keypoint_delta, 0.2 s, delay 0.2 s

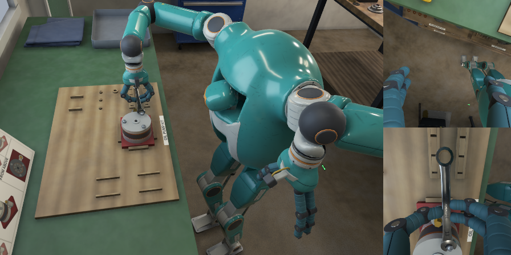R -148 739 892, 5 100 1, 96 -5 27, 8, tips 0 -14 129, 12 11 130, -12 11 130. L 237 557 358, -1 100 -1, -43 0 90, 126, tips 0 75 145, 12 -74 147, -12 -74 147. Base. Camera 822, 5 69 72, 100 -7 0

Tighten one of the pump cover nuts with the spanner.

R510500498506499503492500494t500509495i500492496m500492496 L500500500 B500500500
